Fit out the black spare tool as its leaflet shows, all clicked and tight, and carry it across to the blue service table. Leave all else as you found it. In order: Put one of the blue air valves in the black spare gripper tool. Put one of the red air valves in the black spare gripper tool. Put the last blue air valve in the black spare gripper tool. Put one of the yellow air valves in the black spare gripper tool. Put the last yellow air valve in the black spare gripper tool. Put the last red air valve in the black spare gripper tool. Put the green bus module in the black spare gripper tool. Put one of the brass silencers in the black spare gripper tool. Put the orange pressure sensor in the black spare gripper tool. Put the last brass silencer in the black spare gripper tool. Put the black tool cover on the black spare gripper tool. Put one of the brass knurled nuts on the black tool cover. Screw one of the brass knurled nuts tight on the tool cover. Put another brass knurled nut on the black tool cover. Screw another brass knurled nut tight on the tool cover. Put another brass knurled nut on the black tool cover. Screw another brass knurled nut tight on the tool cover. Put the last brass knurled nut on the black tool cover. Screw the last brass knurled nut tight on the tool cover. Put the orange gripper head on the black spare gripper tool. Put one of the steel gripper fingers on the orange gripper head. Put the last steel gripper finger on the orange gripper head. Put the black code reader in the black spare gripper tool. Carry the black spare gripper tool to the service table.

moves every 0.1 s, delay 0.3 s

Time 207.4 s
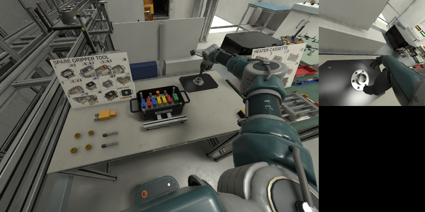C552 R580621422498600501547500589063t515508625i523586626m506586625r490540566l479539559e581555317 E483552

R498501498
R498500498
hold
hold
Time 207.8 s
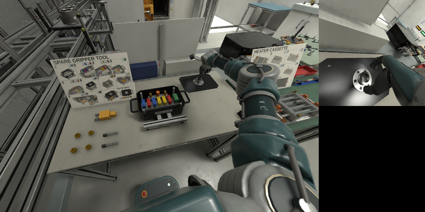C552 R580626422498600502547499588063t515508625i523586626m506586625r490540566l479539559e579557318 E483552

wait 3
R499499497
hold
R499498497
hold
hold
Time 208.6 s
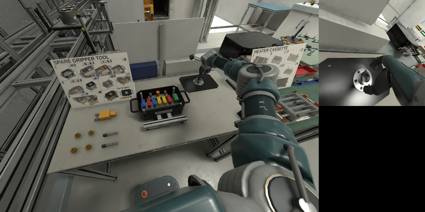C552 R580626422498600502547499588063t515508625i523586626m506586625r490540566l479539559e579558318 E483552

R499509497500501500500
R499519497t500501500i500499500m500497500
R499523498t500503500i500497500m500495500
R500518498m500495500
